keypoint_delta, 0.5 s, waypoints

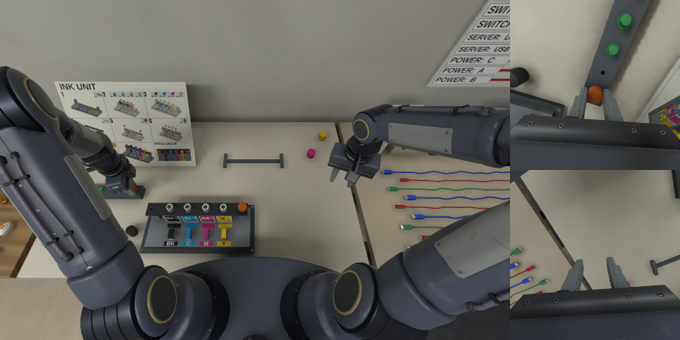R 245 574 334, 0 100 0, -93 0 36, 38. L -415 701 376, 0 100 0, -26 0 97, 25. Base. Head 0 57. Camera 1545, 0 84 54, 100 0 0

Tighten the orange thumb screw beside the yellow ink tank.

R450510489503500512497500492 L500460500507500476493500524
